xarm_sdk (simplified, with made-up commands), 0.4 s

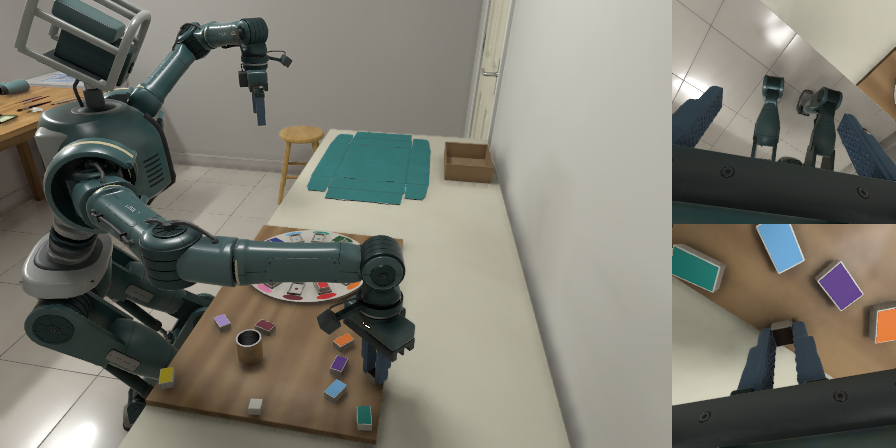R 488 -597 31, 0 0 -100, -43 90 -1, 18. L 391 144 251, 0 0 -100, 0 -100 0, 110. Base. Camera 290 -1117 607, 21 85 -48, 97 -24 1
right.set_servo_cartesian([488.0, -596.6, 31.1, -179.7, 0.1, -154.7])
right.set_gripper_position(141)
left.set_servo_cartesian([391.0, 144.3, 251.3, -180.0, -0.1, 0.1])
left.set_gripper_position(850)
base.move(0.0, 0.0, 0.0)

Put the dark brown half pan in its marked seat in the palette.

right.set_servo_cartesian([487.3, -594.7, 48.0, -179.7, -0.1, -154.7])
right.set_gripper_position(109)
left.set_servo_cartesian([391.0, 144.4, 251.3, -180.0, -0.1, 0.1])
base.move(-0.3, -0.1, 0.0)
